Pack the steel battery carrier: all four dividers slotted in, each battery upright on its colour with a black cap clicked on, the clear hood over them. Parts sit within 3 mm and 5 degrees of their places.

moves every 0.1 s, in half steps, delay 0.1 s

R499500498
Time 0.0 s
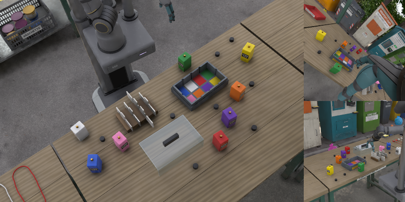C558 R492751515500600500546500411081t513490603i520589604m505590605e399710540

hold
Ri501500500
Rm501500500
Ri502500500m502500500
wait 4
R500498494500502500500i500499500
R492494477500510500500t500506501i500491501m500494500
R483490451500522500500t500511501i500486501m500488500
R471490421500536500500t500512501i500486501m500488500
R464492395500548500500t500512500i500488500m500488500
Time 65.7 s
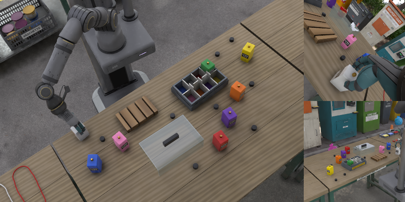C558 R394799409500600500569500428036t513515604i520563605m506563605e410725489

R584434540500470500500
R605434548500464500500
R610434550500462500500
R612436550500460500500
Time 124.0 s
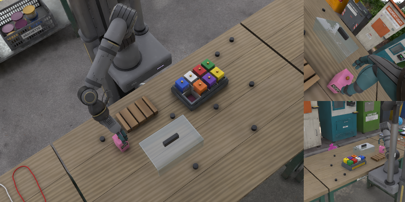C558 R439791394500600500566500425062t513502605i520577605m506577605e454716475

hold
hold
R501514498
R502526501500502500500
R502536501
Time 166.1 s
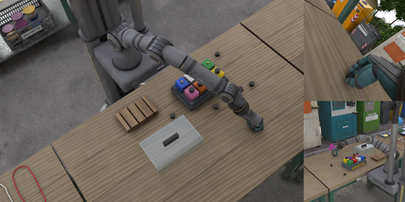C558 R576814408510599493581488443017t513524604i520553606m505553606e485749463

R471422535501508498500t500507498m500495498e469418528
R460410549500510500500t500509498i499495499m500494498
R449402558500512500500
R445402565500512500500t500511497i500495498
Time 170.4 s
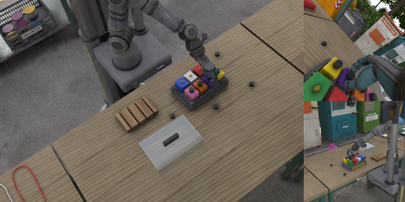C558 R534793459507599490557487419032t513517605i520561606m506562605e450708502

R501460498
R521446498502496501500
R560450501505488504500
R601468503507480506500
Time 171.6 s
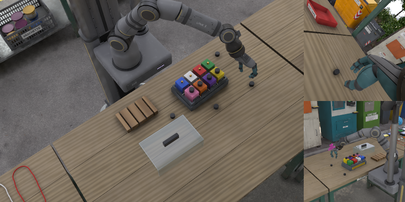C558 R573793461501600499578498437033t513517605i520561606m506562605e478721493

R537574501502492501500
R521552500500494500500
hold
R502508499
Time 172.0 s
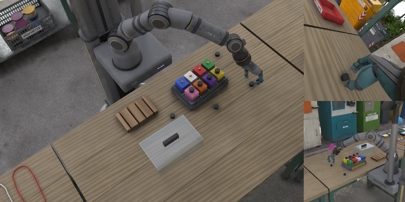C558 R581807462500600500582500442033t513517605i520561606m506562605e487730490

hold
hold
hold
R499512498
R501526498
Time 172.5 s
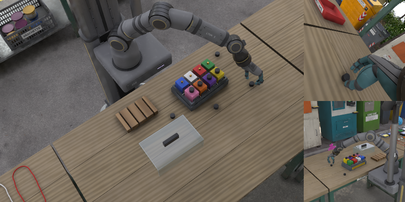C558 R582808462500600500582500443033t513517605i520561606m506562605e488730490

R501536498
R501532498
R499520498
hold
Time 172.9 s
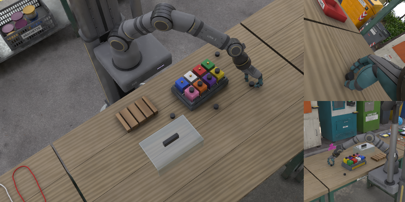C558 R582813462500600500582500443033t513517605i520561606m506562605e490733490

hold
R498500499
hold
Rt500505500i500495500m500497500
Rt500508500i500493500m500494500
Ri500493500
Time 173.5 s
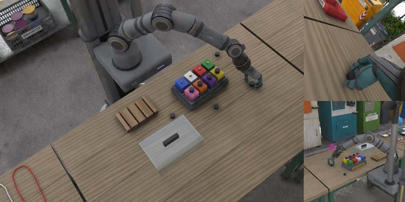C558 R582815462500600500582500443031t513517605i520560606m506561605e490733490

Rt500506500i500492500m500494500
Rt500506500i500493500m500494500
Rt500501499i500492499m500494499
Rt500504499i499496499m500499499
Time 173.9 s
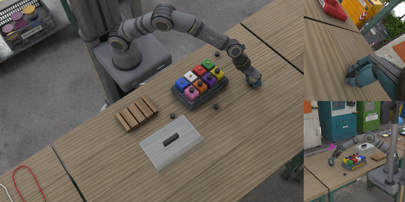C558 R582815462500600500582500443016t513524605i521552607m506554606e490733490

Rt501510497i499496498m499498498
Rt502515496i499496498m499497498
Ri499495498
R498494499i499493498m500495499
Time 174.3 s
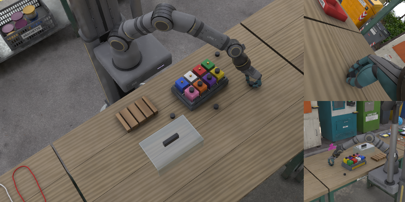C558 R582815462500600500582500443014t513526604i521551606m505554605e490733490

R491472502t501511497e485484494
R482444505m500495498
R466414511
R454396515
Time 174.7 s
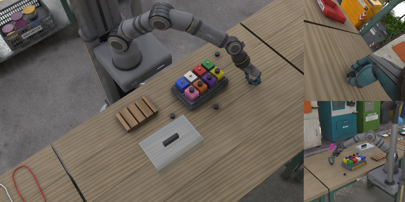C558 R580809462500600500582500443014t513526604i521550606m505553605e488731489

R442388520
R435390520
R417408527
R398430534
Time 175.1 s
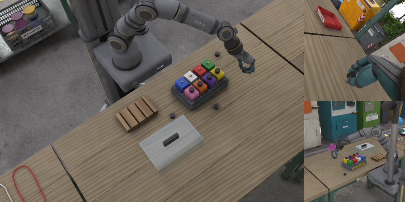C558 R572792466501600500582499443014t513526604i521550606m505553605e476719492

R377458543
R367482546
R368504544
R377520541
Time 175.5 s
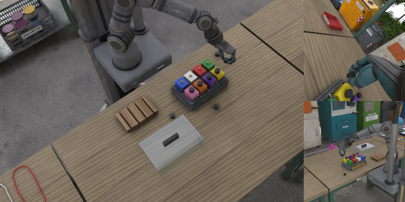C558 R550783474501600500582499443014t513526604i521550606m505553605e457709500

R407534531
R442540518
R475532507
hold
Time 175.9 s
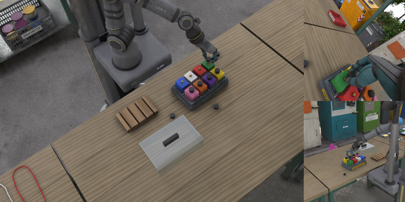C558 R534789479501600500582499443014t513526604i521550606m505553605e442707506

R498504499
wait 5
R501500496
hold
hold
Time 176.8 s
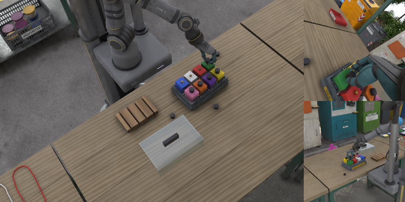C558 R534790479500600500582500443014t513526604i521550606m505553605e443707506

hold
hold
R500506500
R502514501
R502520501
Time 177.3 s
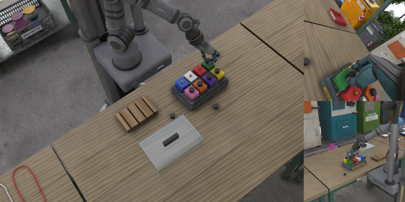C558 R534790479500600500582500443014t513526604i521550606m505553605e443707506

R501518498
R499512498
hold
hold
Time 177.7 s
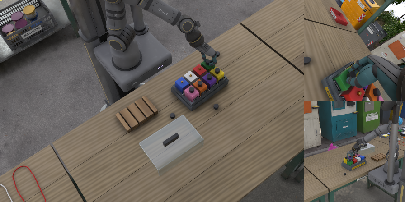C558 R535793479500600500582500443014t513526604i521550606m505553605e445707505

hold
Rt501509498i498494498m500497499
Rt500503499i499498499m500499499
Rt500499500i500501500m500501500
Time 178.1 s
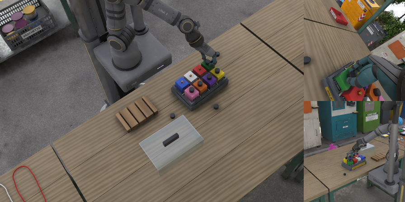C558 R534793479500600500582500443014t513525605i520551606m505554605e445707505

Rt500499500m500501500
Rt500498500i500502500m500502500
Rt500498500i500502500m500503500
Rt500495500i500507500m500506500
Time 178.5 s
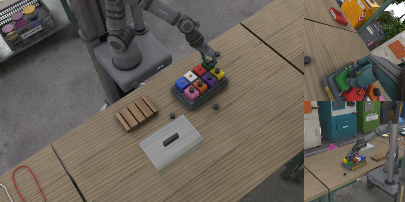C558 R534793479500600500582500443019t512523605i521553606m505556605e445707505

Rt500494500i500510500m500506500
Ri499508499m500504500
Ri499504499
hold
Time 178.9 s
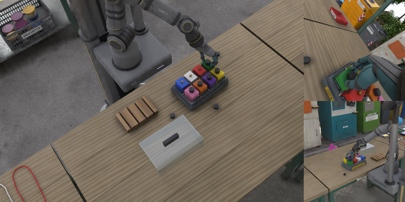C558 R534793479500600500582500443032t512518605i520562605m505562605e445707505

hold
R501496498
R501476498
R503456505
R518458537
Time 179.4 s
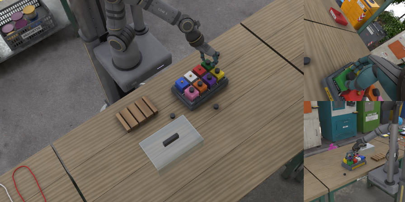C558 R535793479500600500582500443033t512517605i520562605m505562605e444707505

R537474573
R553492603
R557502611
R548530598
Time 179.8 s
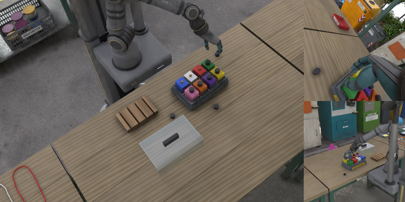C558 R541787492500600500582500443033t512517605i520562605m505562605e445707506

R538558576
R525584549
R514592529
R506582514i500499500
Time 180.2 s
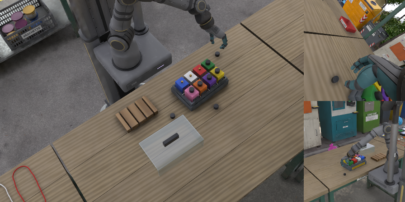C558 R547795505500600500582500443033t512517605i520562605m505562605e457709504

R502564507
R501536502
R500516500
hold
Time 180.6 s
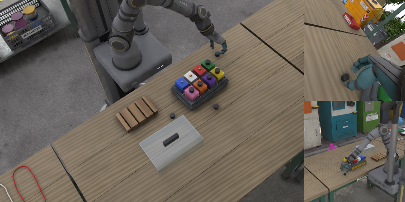C558 R549808507500600500582500443032t512517605i520561605m505562605e466712503

hold
hold
R499512498
R499524498
R499534498
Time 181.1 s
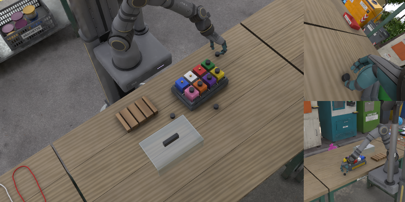C558 R548809507500600500582500443032t512517605i520561605m505562605e466712503

R499532498
R498522499
hold
hold
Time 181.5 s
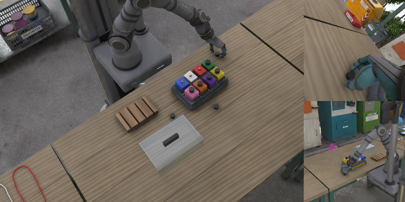C558 R548815507500600500582500443032t512517605i520561605m505562605e470714503

hold
Rt501504500i500498500m500497500
Rt501506500i500496500m500495500
hold
Rt500505500i500496500m500495500
Rt500505500i500496500m500495500
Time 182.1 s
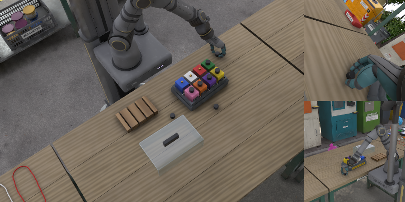C558 R548815507500600500582500443024t513522605i520558605m505558605e470714503

Ri500496500m500495500
Rt500501500i500496500m500499500
Ri500496501m500501500
Rt500505499i500500499m500498499
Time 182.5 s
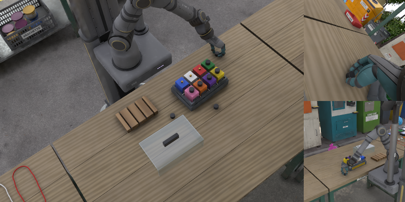C558 R548815507500600500582500443018t513524605i520554605m505554606e470714503

Rt501510497i500499499m500495498
R499494498t501510497
R496474493500504500500i499497500
R493448488500506500500i499496499
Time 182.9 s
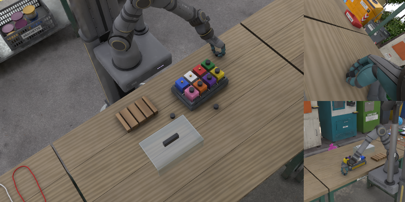C558 R548815507500600500582500443016t513526604i520554605m505554605e470714503

R484420476500514500500
R477402466500518500500t500507498
R471392458500522500500
R469390451500526500500t500509498m500494498
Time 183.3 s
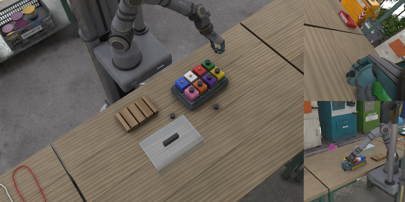C558 R546803504500600500578500437016t513526604i520554605m506554605e461710504

R460404438500534500500t500510497i499496499
R448424422500544500500
R435454401500554500500
R426480390500562500500
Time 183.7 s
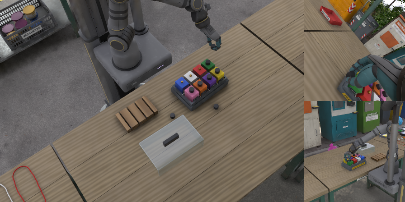C558 R540785494501600500564500423015t513526604i519554605m506554605e448707506

R428500391499560502500
R435514403499554502500
R457532435499536502500
R479542467
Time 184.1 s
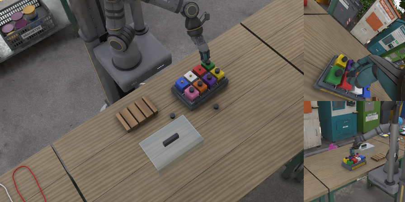C558 R527784476500600500533500406015t513526604i519554605m506554605e443707507

R495536490
hold
hold
hold
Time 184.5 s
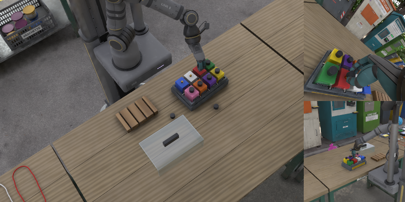C558 R524790472500600500526500403015t513526604i519554605m506554605e445707506

R502508501
R502516501
R501522502
R500518500
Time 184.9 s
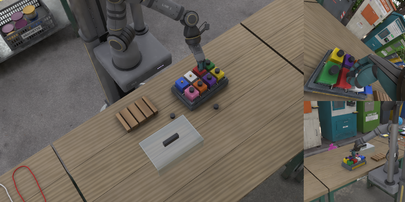C558 R525791472500600500526500403015t513526604i519554605m506554605e446707505

R498512499
hold
hold
hold
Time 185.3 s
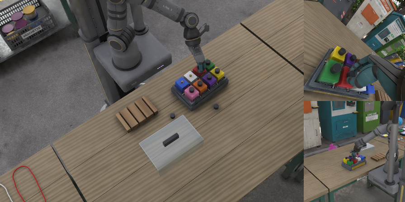C558 R525793472500600500526500403015t513526604i519554605m506554605e447707505

Rt500505499i500498499m500497499
Rt500499500i500499500m500499500
Ri500501500m500501500
Rt500499500i500502500m500502500
Rt500498500i500503500m500502500
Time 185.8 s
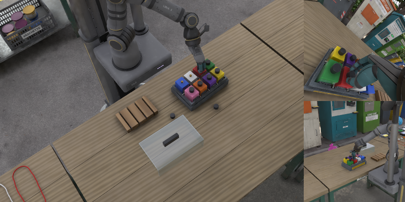C558 R525793472500600500526500403018t513525604i520555605m506555606e447707505

R501500498t500497500i500503500m500503500
Rt500493500i500505500m500506500
Rm500505500
hold
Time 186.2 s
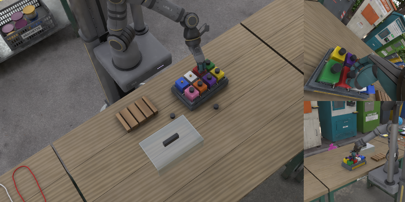C558 R525794472500600500526500403025t513522604i520559605m506559605e448707505

hold
R499486498
R499462498
R487446481500504500500
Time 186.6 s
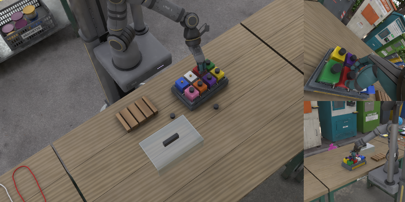C558 R525793472500600500526500403031t513518604i520561605m506562606e447707505

R467450450500510500500
R443466418500518500500
R429484395500522500500
R421494387500524500500
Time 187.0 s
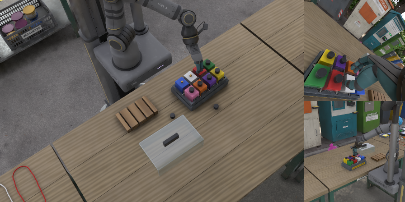C558 R520785466500600500521500402032t513518604i520561605m506562606e442707507

R420500384500526500500
R420504384500526500500
R421510387500524500500
R430528398500522500500
